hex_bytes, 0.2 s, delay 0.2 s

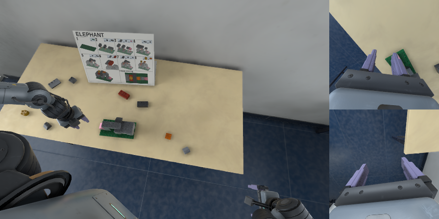R 366 726 -119, 0 100 0, 7 0 100, 94. L -421 759 222, 0 100 0, 77 0 64, 43. Base. Camera 863, 0 93 36, 100 0 0

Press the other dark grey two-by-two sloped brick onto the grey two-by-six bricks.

8008008008008008000008EC61785B8007FBAED809800800800
